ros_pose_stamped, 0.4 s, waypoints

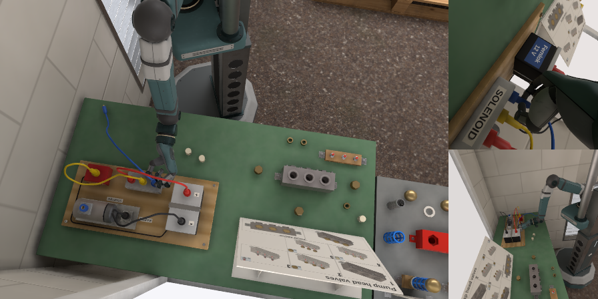R 301 581 79, 82 52 -25, -53 85 3, 1, tips 17 35 106, 19 57 108, 6 45 62. Base. Camera 127 849 1174, -7 -29 -96, -97 23 1
pose: {position: {x: 0.3011, y: 0.5813, z: 0.0786}, orientation: {x: -0.210, y: 0.763, z: 0.179, w: 0.584}}
gripper: {position: 0.0007}
thumb: {thumb_x: 0.0171, thumb_y: 0.0352, thumb_z: 0.1059}
index: {index_x: 0.0187, index_y: 0.0566, index_z: 0.1082}
middle: {middle_x: 0.0065, middle_y: 0.0453, middle_z: 0.0625}
base: {forward: 0.0000, left: 0.0000, turn_left: 0.000}

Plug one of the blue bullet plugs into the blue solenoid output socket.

pose: {position: {x: 0.3010, y: 0.5805, z: 0.0773}, orientation: {x: -0.211, y: 0.763, z: 0.179, w: 0.584}}
gripper: {position: 0.0009}
thumb: {thumb_x: 0.0163, thumb_y: 0.0332, thumb_z: 0.1059}
index: {index_x: 0.0186, index_y: 0.0578, index_z: 0.1085}
middle: {middle_x: 0.0065, middle_y: 0.0453, middle_z: 0.0624}
